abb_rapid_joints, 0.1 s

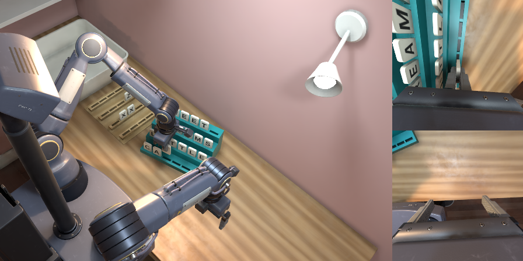R joints 4 -15 -8 126 -24 66 -3, 261 -321 281, 0 0 -100, 0 -100 0, 110. L joints -4 55 31 101 -56 56 -7, 429 9 109, 0 1 -100, -97 -23 0, 7. Torso joints 529. Base. Camera -168 -573 1342, 48 36 -80, 66 -75 6
T_ROB_R: MoveAbsJ [4.3,-14.9,-7.6,125.9,-23.7,66.5,-2.6], vmax, fine, tool0;
T_ROB_R: g_MoveTo 110.0;
T_ROB_L: MoveAbsJ [-4.1,55.0,31.2,100.8,-56.3,56.0,-7.0], vmax, fine, tool0;
T_ROB_L: g_MoveTo 7.1;
Set_torso [529.5];
Set_base [0.0,0.0,0.0];

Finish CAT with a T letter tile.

T_ROB_R: MoveAbsJ [4.3,-14.9,-7.6,125.9,-23.6,66.5,-2.7], vmax, fine, tool0;
T_ROB_L: MoveAbsJ [-4.6,58.6,28.3,100.8,-59.4,51.9,-4.6], vmax, fine, tool0;
T_ROB_L: g_MoveTo 0.1;
Set_base [-0.1,0.0,0.0];
